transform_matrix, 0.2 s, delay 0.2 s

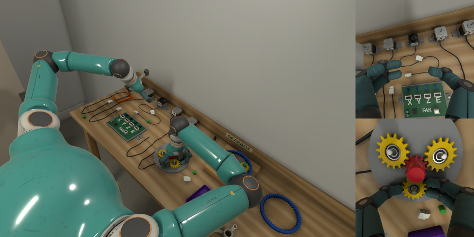R 446 -40 8, 1 1 -100, 92 -40 1, 42, tips 0 -31 130, 12 27 131, -12 28 131. L 556 275 145, 55 4 -83, -19 -97 -17, 49, tips 0 34 130, 12 -32 131, -12 -32 131. Base. Camera 11 -365 782, 58 45 -68, 67 -73 9
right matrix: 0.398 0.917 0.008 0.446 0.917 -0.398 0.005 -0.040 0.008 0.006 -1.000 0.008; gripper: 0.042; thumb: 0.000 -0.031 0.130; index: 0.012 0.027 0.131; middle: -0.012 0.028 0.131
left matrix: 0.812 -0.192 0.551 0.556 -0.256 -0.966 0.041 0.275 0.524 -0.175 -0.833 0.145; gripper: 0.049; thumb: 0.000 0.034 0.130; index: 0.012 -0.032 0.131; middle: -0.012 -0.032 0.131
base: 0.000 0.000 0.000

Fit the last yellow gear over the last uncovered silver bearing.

right matrix: 0.398 0.917 0.008 0.446 0.917 -0.398 0.005 -0.040 0.008 0.005 -1.000 0.012; gripper: 0.050; thumb: 0.000 -0.035 0.131; index: 0.012 0.031 0.131; middle: -0.012 0.032 0.131
left matrix: 0.812 -0.192 0.551 0.557 -0.256 -0.966 0.041 0.275 0.524 -0.175 -0.833 0.145; gripper: 0.050; index: 0.012 -0.031 0.131; middle: -0.012 -0.032 0.132
